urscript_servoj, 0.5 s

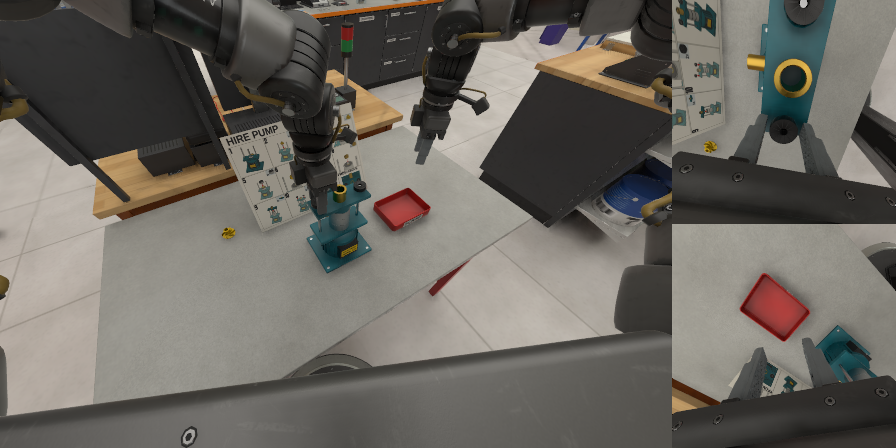R joints 124 24 -130 84 -69 33 70, 593 -279 259, 0 0 -100, -97 26 0, 44. L joints 130 -7 -127 99 -43 33 -55, 478 -6 233, 0 0 -100, -95 -31 0, 41. Torso joints 719. Base. Head -6 53. Camera 124 -8 607, 60 -7 -79, -11 -99 0
servoj([2.1657, 0.4143, -2.2720, 1.4664, -1.1994, 0.5777, 1.2265]) # right
rq_move(152) # right
servoj([2.2724, -0.1171, -2.2107, 1.7276, -0.7532, 0.5834, -0.9619]) # left
rq_move(161) # left
set_torso([0.719])
set_base([0.000, 0.000, 0.0000])
set_head([-0.1115, 0.9176])

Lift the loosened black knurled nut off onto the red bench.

servoj([2.2703, -0.1174, -2.2097, 1.7242, -0.7569, 0.5841, -0.9481]) # left
rq_move(210) # left
set_base([0.000, 0.000, -0.0002])
